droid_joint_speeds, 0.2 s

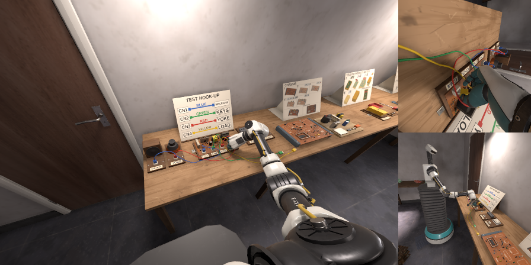R joints 28 35 68 66 -78 -134, 554 -431 49, 68 -10 -73, -18 94 -30, 9, tips 8 34 124, 14 71 126, 6 45 63, -11 43 56, -22 42 51. Torso joints 387. Base. Head -20 42. Camera 77 -34 694, 69 -25 -68, -34 -94 0

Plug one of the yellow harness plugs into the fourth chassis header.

[-0.10, -0.05, 0.20, -0.23, 0.09, 0.22, 0.92, 0.002, -0.005, 0.002, 0.000, 0.000, 0.000, 0.000, 0.000, 0.000, 0.000, 0.000, 0.000, 0.000, 0.000, 0.000, 0.000, 0.000, 0.000, 0.00, 0.00, 0.00]
